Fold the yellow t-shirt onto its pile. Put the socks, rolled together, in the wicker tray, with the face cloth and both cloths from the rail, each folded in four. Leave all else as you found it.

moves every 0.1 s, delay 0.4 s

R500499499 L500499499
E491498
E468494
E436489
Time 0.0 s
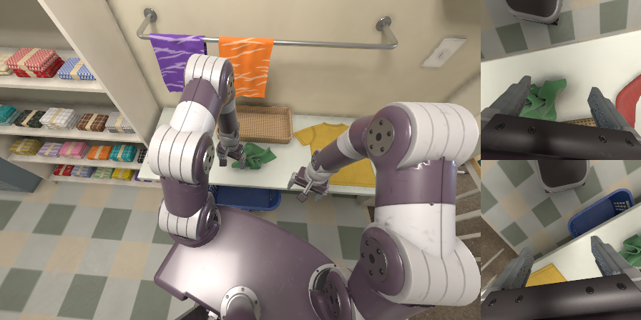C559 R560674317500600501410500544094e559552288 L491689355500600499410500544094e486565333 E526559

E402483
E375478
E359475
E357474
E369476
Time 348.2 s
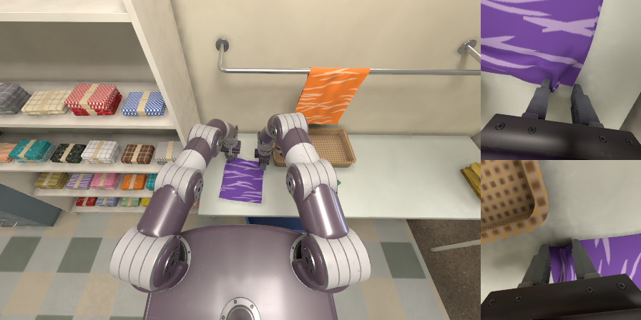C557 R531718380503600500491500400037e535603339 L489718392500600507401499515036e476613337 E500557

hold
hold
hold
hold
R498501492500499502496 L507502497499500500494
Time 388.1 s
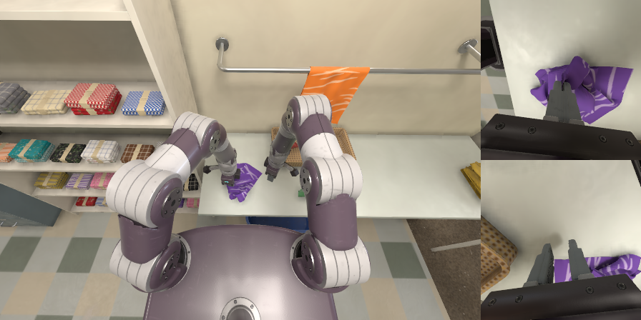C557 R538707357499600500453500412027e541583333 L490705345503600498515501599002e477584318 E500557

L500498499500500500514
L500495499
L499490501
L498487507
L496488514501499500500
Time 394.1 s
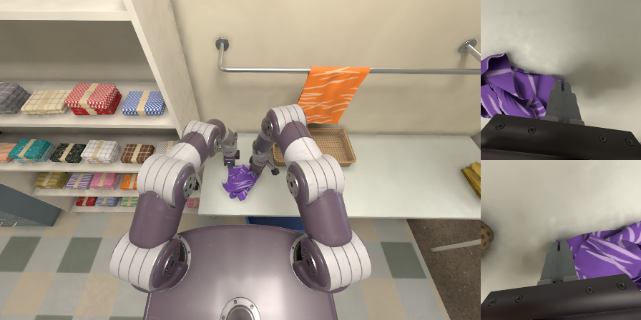C557 R523714364499600500442500418003e530592334 L488714374500600500501500600002e476603330 E500557

R504481493502488499500 L496481490503504500500
R503481493502488499500 L496480490502504500500
R503479495502487499500 L497478490502504500500
R503477496502487499500 L497477491502503500500
R503476495502487499500 L498476491502503500500
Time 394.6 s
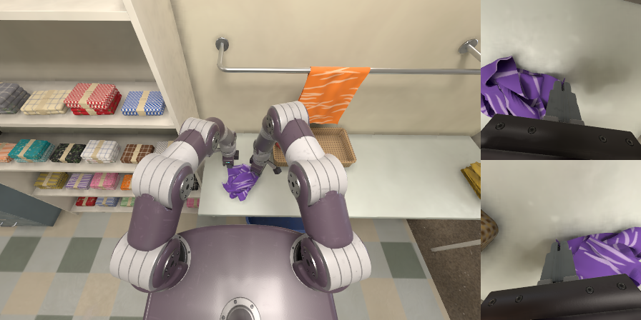C557 R523710362500600502451502413003e530589333 L487710372500600502504498600002e475599329 E500557

R503475495502487499500 L498474491502504500500
R502473495502488499500 L498472492502504500500
R501472495502488499500 L499472491502503500500
R501470496504492499500 L500470492504501500500
R501468497506496499500 L500467493506500499500
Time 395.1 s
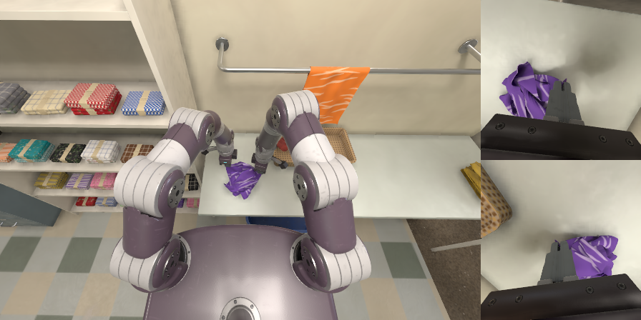C557 R525698360500600507473507404003e531578329 L486698368501600507510493599002e474586324 E500557

R501464496507498499500 L500463493507499499500
R502461496508498499500 L501460492507498499500
R502458496508498499500 L501458492507498499500
R501457497508498498500 L500456493507498499500
R501456497507498498500 L500454494508498500500e492474467
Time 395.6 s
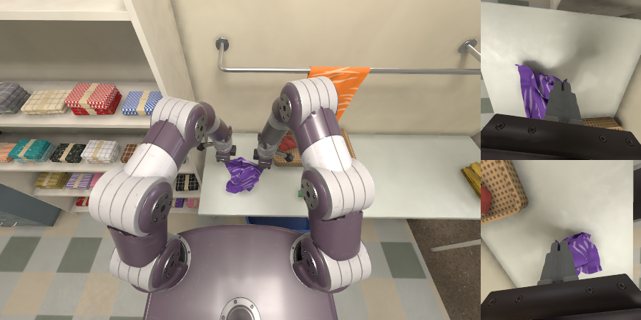C557 R526682359501599515487515402003e533564321 L485682364502599515513484598002e472571316 E500557

R501455498507499499500 L501454494508498500500e491477466
R501455498508499499500 L501455495507498499500e491479468
R500456499508498499500e508478467 L500455496507498499500e491480471
R500458499507498499500e508480470 L500457498507498499500
R500459500507498499500 L501458500508498499500
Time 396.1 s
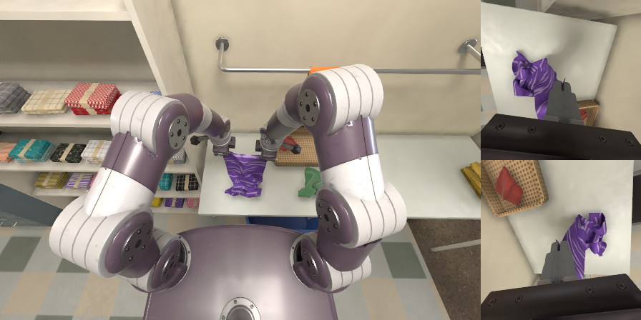C557 R526659357502596529491529405003e536548304 L486659361503595530510470595002e468555300 E500557

R501461502509499499500 L500460501509498500500
R500461503510500500500 L500460502509499500500
R500460504510500500500 L500459503509500499500
R500459505510500499500 L500459504510500499500
R500459506509500499500 L500459506510500500500
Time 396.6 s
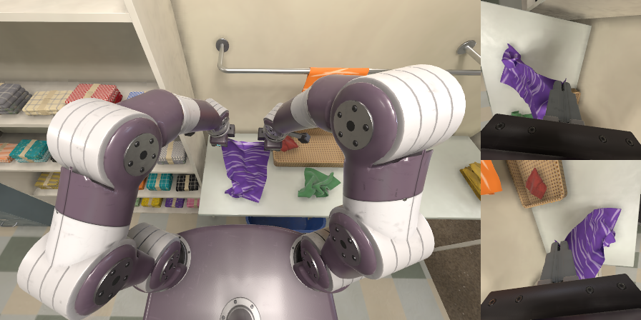C557 R527638357502590543495543410003e540538287 L486638360503590543506457590002e463546284 E500557

R500459508510500499500 L500460507510500500500
R501461509510500499500 L500462508510500499500
R501464509510501500500 L500464509510500499500
R500467509510501500500 L500467509510499500500
R500471509510500499500 L500471509510499500500
